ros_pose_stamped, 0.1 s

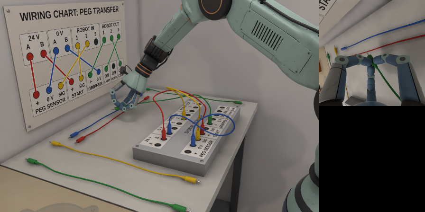R 623 -262 52, 48 32 -82, -67 -46 -58, 8, tips 0 -10 130, 12 5 132, -12 4 131. Base. Camera 139 612 436, 33 -87 -36, -94 -35 -1
pose: {position: {x: 0.6229, y: -0.2622, z: 0.0519}, orientation: {x: -0.842, y: 0.447, z: -0.146, w: 0.265}}
gripper: {position: 0.0076}
thumb: {thumb_x: 0.0000, thumb_y: -0.0096, thumb_z: 0.1297}
index: {index_x: 0.0120, index_y: 0.0053, index_z: 0.1318}
middle: {middle_x: -0.0119, middle_y: 0.0043, middle_z: 0.1313}
base: {forward: 0.0000, left: 0.0000, turn_left: 0.000}

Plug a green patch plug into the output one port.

pose: {position: {x: 0.6229, y: -0.2621, z: 0.0518}, orientation: {x: -0.842, y: 0.447, z: -0.146, w: 0.265}}
gripper: {position: 0.0000}
thumb: {thumb_x: 0.0000, thumb_y: -0.0084, thumb_z: 0.1293}
index: {index_x: 0.0013, index_y: 0.0014, index_z: 0.1239}
middle: {middle_x: -0.0019, middle_y: 0.0016, middle_z: 0.1243}
